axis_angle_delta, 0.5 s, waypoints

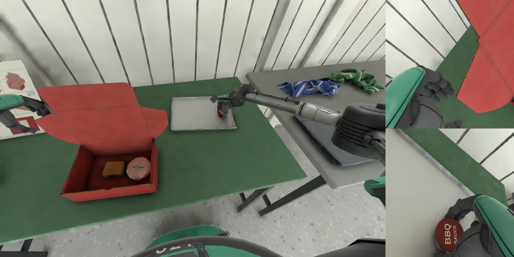R 622 -282 19, 0 0 -100, 100 -7 0, 53, tips 15 13 124, 24 79 125, 7 82 125, -10 40 66, -21 39 59. L 527 401 191, 14 -9 -99, -86 48 -16, 41, tips 15 -19 124, 21 -75 125, 4 -75 125, -13 -75 122, -27 -78 109. Base. Head -11 46. Camera 113 -16 558, 62 -14 -77, -20 -98 2

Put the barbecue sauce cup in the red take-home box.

right position: 0.0 0.0 -0.1; rotation: 0.34 0.94 -0.07 0.2; gripper: 3.3; thumb: 0.0 0.4 0.0; index: -0.1 -0.5 0.0; middle: 0.0 -0.5 0.0; ring: 0.0 0.0 0.0; little: 0.0 0.0 0.0
left position: 0.0 0.0 0.0; gripper: 4.1; thumb: 0.0 0.0 0.0; index: 0.0 0.0 0.0; middle: 0.0 0.0 0.0; ring: 0.0 0.0 0.0; little: 0.0 0.0 0.0
base: 0.0 0.0 0.0
